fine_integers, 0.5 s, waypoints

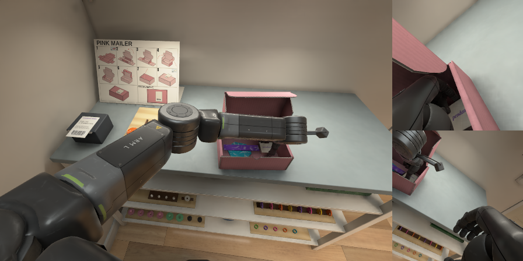R 369 -329 1051, 8 2 -100, 98 17 8, 44, tips 15 17 124, 21 77 126, 4 76 125, -12 77 122, -27 79 109. L 583 -53 880, 0 0 -100, -93 -37 0, 36, tips 15 -12 124, 15 -82 126, 7 -43 74, -10 -40 66, -21 -39 59. Base. Head 23 44. Camera 79 28 1412, 65 28 -71, 38 -92 -1
36882,-32859,105067,19835,23687,1020,4420,1524,1708,12425,2129,7655,12578,422,7601,12550,-1227,7668,12154,-2713,7854,10920,58289,-5264,87950,25971,-17662,-33,3604,1477,-1162,12420,1513,-8214,12557,659,-4318,7394,-974,-4046,6601,-2119,-3889,5918,0,0,0,3953,7690

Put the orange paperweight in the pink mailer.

36889,-32860,105064,19825,23677,1015,4467,1498,1679,12431,2127,7651,12580,427,7581,12517,-1226,7619,12140,-2718,7869,10920,57075,-4825,96381,25978,-17658,-23,3595,1493,-1147,12421,1468,-8192,12556,660,-4320,7408,-975,-4047,6615,-2074,-3900,5889,0,4,0,3953,7690
